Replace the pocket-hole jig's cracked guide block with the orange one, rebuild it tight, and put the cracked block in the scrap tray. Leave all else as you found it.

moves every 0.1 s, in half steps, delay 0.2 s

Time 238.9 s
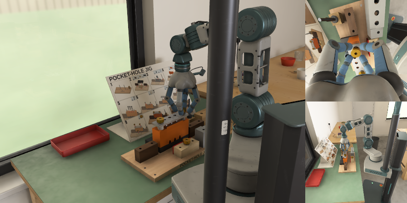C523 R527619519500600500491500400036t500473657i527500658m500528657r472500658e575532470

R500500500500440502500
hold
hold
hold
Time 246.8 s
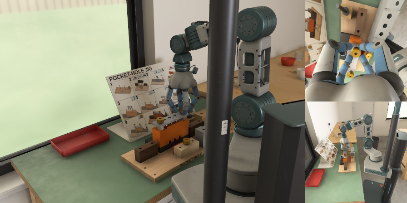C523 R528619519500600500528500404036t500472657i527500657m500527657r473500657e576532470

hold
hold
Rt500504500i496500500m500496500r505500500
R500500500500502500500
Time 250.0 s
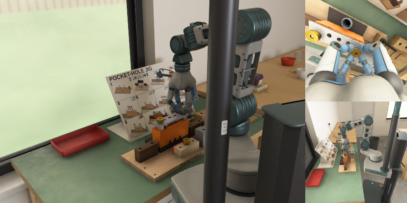C523 R527620519500600500599500511023t500479657i521500657m500521657r479500657e568533463

R500500500500560500500
R502498500500522500500
Rt500507496i488500494m500489495r513500494
Rt500506497i490500495m500490496r511500495
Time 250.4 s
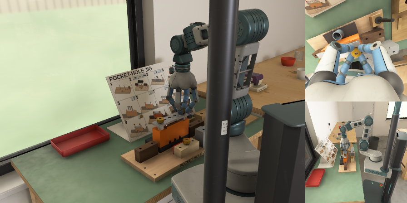C523 R527620519499600500589500455023t500479657i521500657m500521657r479500657e566533461

Rt500505497i492500496m500492496r509500496
R500498500500496498500t500502500i497500499m500497499r503500499
R500498500500490498500t500499500i501500500m500501500r499500500
R500500500500466500500t500497500i503500500m500503500r497500500
R502500500500438502500t500495500i505500500m500505500r495500500
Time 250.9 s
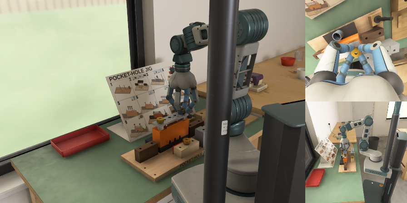C523 R527620519500600500590499457025t500478657i522500657m500522657r478500658e566533462

R500500500500410500500
R500500500500390500500m500502500e521498514
R500500500500382500500m500501500
R502500500500380500500i501500500m500501500
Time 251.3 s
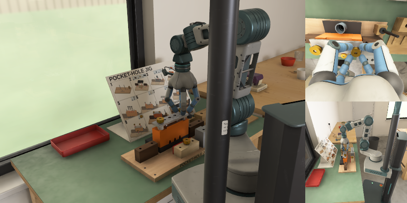C523 R527620519500600500599500517034t500473657i526500657m500526657r473500658e569533464

R500500500500380500500
R498500500500380500500
R500498500498380500500
R500500500498378500500
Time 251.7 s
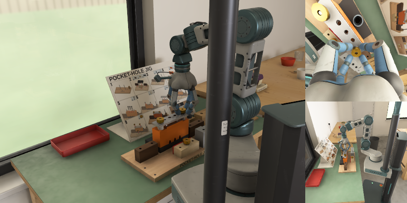C523 R528620519501600500549499587035t500473657i527500657m500527657r473500658e572533466

R500500500500378500500
R500500500500380502500
R500500500500380500500
R500500500500380500500
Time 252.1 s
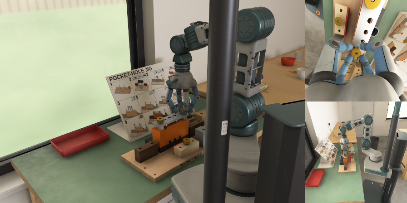C523 R527619519500600500463500593035t500473657i527500657m500527657r473500658e573533467

R500500500500380500500
R500500500500380500500
R500500500500380500500
R500500500500380500500
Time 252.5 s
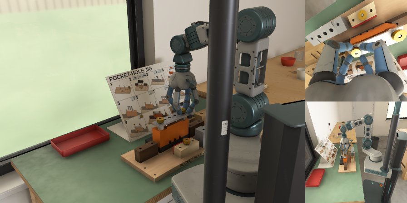C523 R528620519500600500404500529035t500473657i527500657m500527657r473500658e575533468

R500500500500380500500
R500500500500380500500
R500500500500380500500
R500500500502380500500
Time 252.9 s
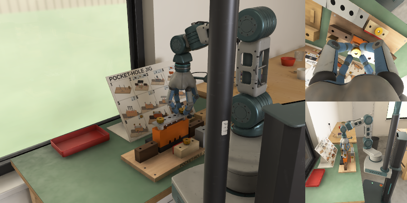C523 R528620519500600500417500444035t500473657i527500657m500527657r473500658e575533469

R500500500502380500500
R500500500500380500500
R500500500500388500500
R500498500500402500500
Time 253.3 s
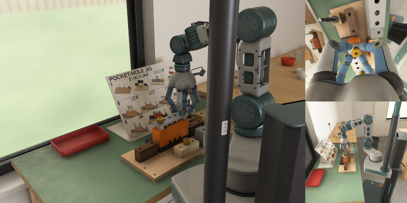C523 R527620519500600500491500400035t500473657i527500657m500527657r473500658e576533470

R500498500500440500500
hold
hold
hold
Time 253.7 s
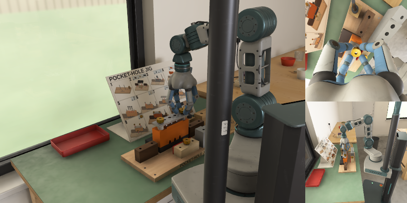C523 R527619519500600500537500407035t500473657i527500657m500527657r473500658e576533470

hold
hold
R500502500
hold
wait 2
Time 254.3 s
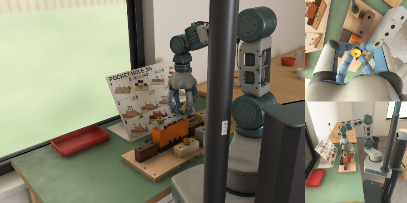C523 R527620519500600500536500407035t500473657i527500657m500527657r473500658e576533470

Rt500505500i496500500m500496500r506500500
hold
R500500500500502500500t500505500i496500500m500496500
R500500500500508500500t500505500i496500500m500496500r506500499
R500500500500532500500t500501500i496500500m500496500r501500499
R502500500500562500500i496500500m500496500
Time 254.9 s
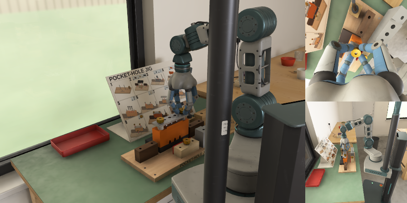C523 R527620519500600500535500406027t500478658i523500657m500523657r477500658e576533470

R502500500500590500500t500504498i496500498m500497498r506500497
R500500500500610500500t500508497i492500496m500492496r513500495
R500500500500618500500t500512495i487500493m500486493r518500492e502500502
R500500500500620500500t500511495i486500493
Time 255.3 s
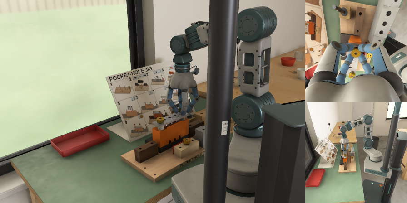C523 R528620519500600500485500401025t500478658i521500657m500522657r478500658e575533470

R500500500500622500500m500486493
R500500500500622500500
R500500500500620500500
R500500500500620500500
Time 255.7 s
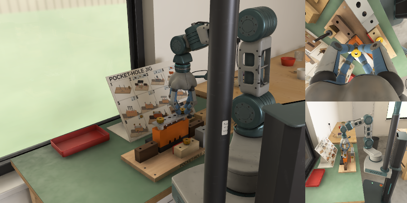C523 R527620519500600500413500450023t500480657i521500657m500521657r479500657e575533469

R500500500498622500500
R500498500498622500500
R500500500500620500500
R500500500500620500500
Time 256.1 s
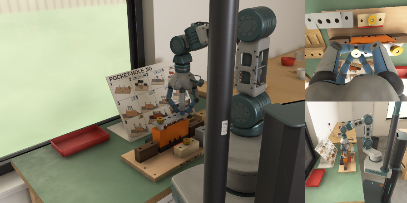C523 R527620519500600500407500536023t500480657i521500657m500521657r479500657e574533469

R500498500500620500500e498498498
R500500500500620500500
R502500500500620500500
R502498500500622500500
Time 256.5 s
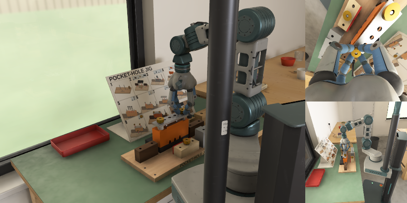C523 R527620519500600500469500595023t500480657i521500657m500521657r479500657e573532468

R502498500500622500500
R502500500500620500500
R502500500500620500500
R502498500500620500500e494502491
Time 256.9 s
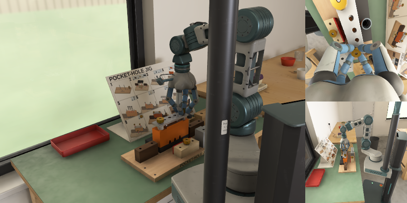C523 R527620519500600500555500584023t500480657i521500657m500521657r479500657e571532466

R502498500500620500500
R502500500500620500500
R500500500500614500500
R500498500502598500500
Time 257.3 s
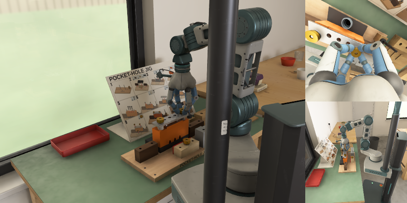C523 R527620519500600500599500511023t500479657i521500657m500521657r479500657e568533464

R502498500502558500500
R502498500500522500500
Rt500509496i489499495m499489495r514499494
Rt500510496i487499494m499487494r515499493
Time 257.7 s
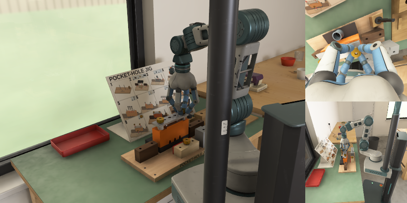C523 R527620519500600500589501455023t500479657i521500657m500521657r479500657e566533462

Rt500508496i490500495m499490495r512500494
R500498500500496500500t500503499i496500499m500496499r504500499
R500498498500490500500t500499500i501500500m500501500r499500500
R500500498500466500500t500497500i503500500m500503500r497500500
R500500500500438500500t500495500i505500500m500505500r495500500
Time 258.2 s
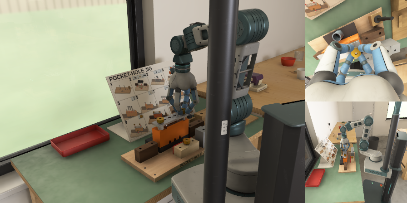C523 R527620519500600500589500455024t500479658i521500657m500522657r478500658e566533462

R500500500500408500500t500494500i506500500m500506500r494500500e517498515
R500500500500388500500t500496500i504500500m500503500r496500500
R502500500500382500500i502500500m500502500
R500500500500380500500
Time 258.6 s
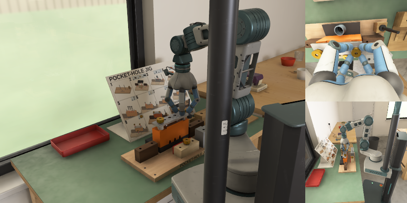C523 R527620519500600500600500506035t500473658i527500657m500527657r473500658e569533464

R500500500500380500500
R500500500500380500500
R500500500500380500500
R500500500500380500500
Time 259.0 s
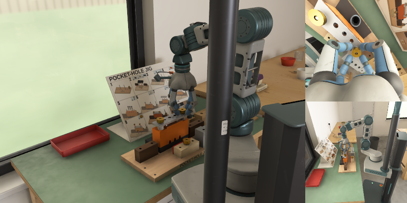C523 R528620519500600500558500581037t500472658i528500657m500528657r472500658e572533466

R500500500500380500500
R500500500500380500500
R500500500498380500500
R500498500498378500500
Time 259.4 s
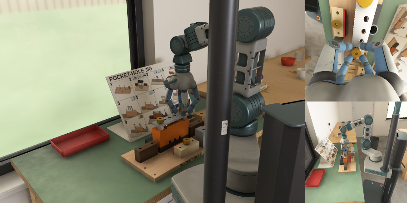C523 R527620519500600501474499596037t500472658i528500657m500528657r472500658e573532467

R500500500500380500500
R500500500500380500500
R500500500500380500500
R500500500500380500500
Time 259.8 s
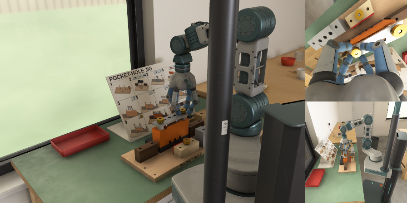C523 R527620519500600500408500540037t500472658i528500657m500528657r472500658e574532469

R500500500500380500500
R500500500500380500500
R500500500500380500500
R500500500502378500500
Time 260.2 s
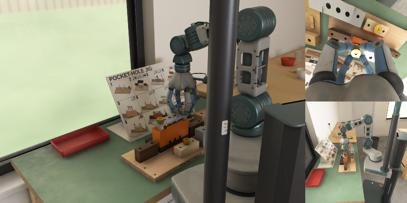C523 R527620519500600500411500454037t500472658i528500657m500528657r472500658e575533470

R500500500502380502500
R500498500500382500500
R500498500500388500500
R500500500500402500500
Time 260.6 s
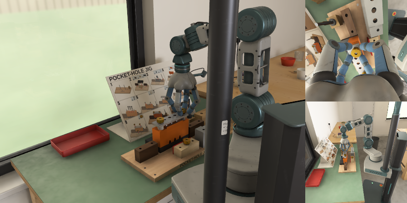C523 R527620519500600500480500402037t500472658i528500657m500528657r472500658e576533470

R500500500500440500500
R500500500500478500500
hold
hold
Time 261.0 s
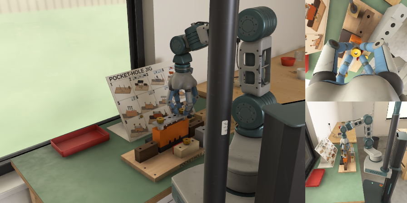C523 R527620519500600500537500407037t500472658i528500657m500528657r472500658e576533470

Rt500505500i495500500m500496500r506500500
R500500500500502500500
R500500500500504500500t500505500i495500500m500496500r506500500
R500500500500508500500t500506500i495500500m500496500r506500500
R500500500500532500500i495500500m500496500r506500499
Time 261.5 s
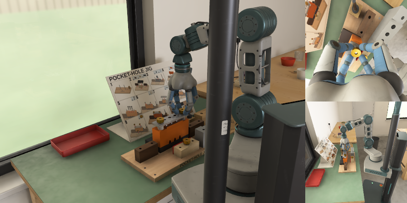C523 R527620519500600500536500407030t500476658i524500657m500525657r477500658e576533470

R502500500500562500500t500500499i499500500m500496500r501500499
R502500500500590500500t500504498i495500498m500497499r506500497
R502502500500610500500t500511495i485500493m500487494r516500492
R500500500500618500500t500518492i477500488m500479489r526500487e501500504
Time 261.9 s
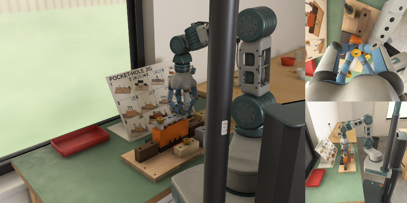C523 R527620519500600500505500400026t500478658i522500658m500522658r478500658e576533470

R500500500500620500500t500519490i475500485m500476486r528500484
R502500500500622500500t500518491
R500500500498622500500t500517491
R500498500498620500500r527500485
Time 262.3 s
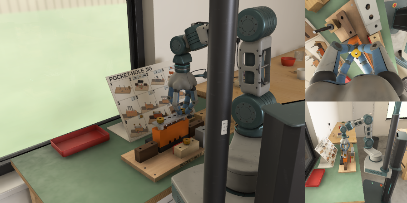C523 R527620519500600501427500432022t500480657i520500657m500521657r480500658e576532470

R500498500500620500500
R500500500500620500500
R500498500500620500500
R500498500500622500500
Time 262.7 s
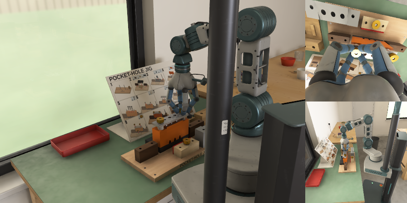C523 R527620519500600500401500514022t500480657i520500657m500521657r480500658e575532469

R500498500500622500500
R500498500500620500500
R500500500500620500500e498500498
R500498500500620502500
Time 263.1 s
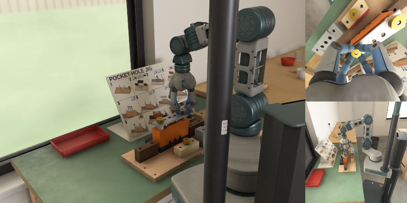C523 R527620519500600500449500586022t500480657i520500657m500521657r480500658e573532468

R502498500500620502500
R500498500500622500500
R500498500500622500500
R502498500500620500500
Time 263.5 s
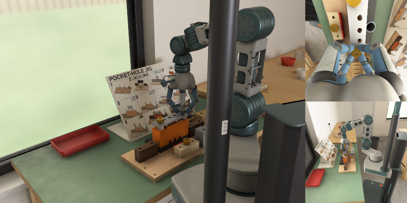C523 R527620519500600500534500594022t500480657i521500657m500521657r480500658e572532467

R502498500500620500500
R502498500500622500500
R502498500500620500500e492502489
R502498500502614500500
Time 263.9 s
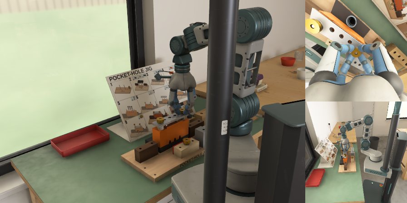C523 R527620519500600500594500533022t500480657i521500657m500521657r480500658e569533464

R502498500502600500500
R500500500500482500500
hold
hold
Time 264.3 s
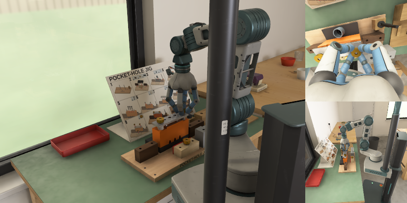C523 R527620519500600500594500466022t500480657i521500657m500521657r480500658e568533463

hold
hold
R502498500t500513494i481500490m499482490r520500489
R502496500t500504498i493500497m500494497r507500497
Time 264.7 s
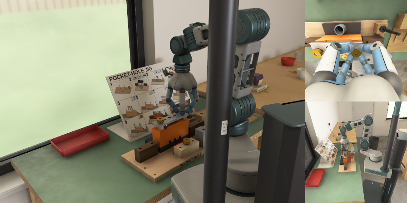C523 R527620519500600500599500488022t500480657i521500657m500521657r480500658e568533464

Rt500499500i501500500m500501500r499500500
R500492500t500497500i503500500m500503500r497500500
R500478500t500496500i505500500m500505500r495500500
R502466498500494500500t500483500i518500500m500518500r482500499
R513464493502472502500t500473500i527500500m500527501r473500499
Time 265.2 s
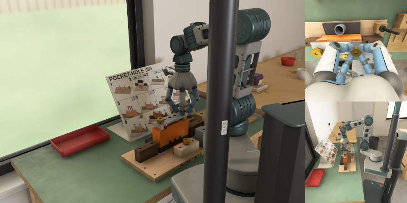C523 R527618519500600500599500489028t500476657i524500657m500524657r477500658e568533463

R526470486502446502500t500478500i522500500m500522500r477500499
R547488480505424503500m500513500r487500500
R563508477507412503500
R574526483508402500500e566508462
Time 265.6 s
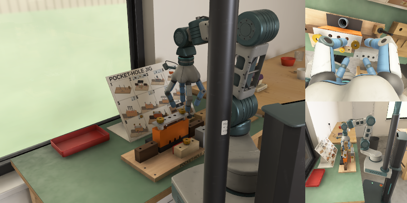C523 R533613516498600502597501524078t500451658i548500657m500548657r452500657e576534457

R578540494510396500500
R578552502510394500500
R573554507512398498500e534494487
R557544509510418498500e531490500
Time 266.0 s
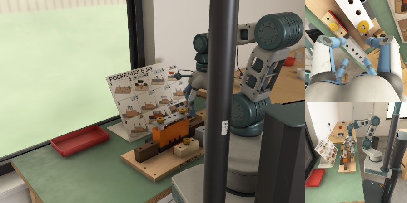C523 R549621515494600507555498584080t500451658i549500657m500549657r451500658e587535450

R540532506508444498500e524490505
R521516502506470499500e515494503
R506504501e506498501
hold
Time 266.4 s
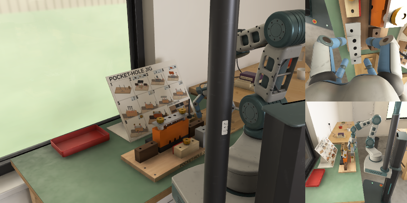C523 R558628516492599510513492599080t500451658i549500657m500549657r451500658e592534451

hold
hold
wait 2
R500522500498498498500
R498546502e493494534
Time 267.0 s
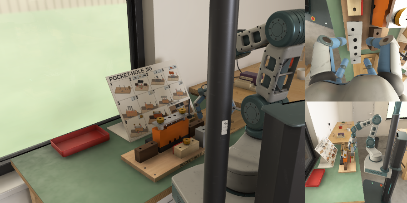C523 R558628516492599510512491599080t500451658i549500657m500549657r451500658e592534450

R498554502500498498500e494494538
R502548500e494496532
R500536498
R500524500
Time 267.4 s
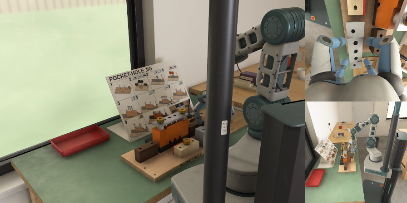C523 R558637516493599509511492599080t500451658i549500657m500549657r451500658e590532458

R500510500
hold
hold
R500500500t500505500i495500500m500495500r506500500
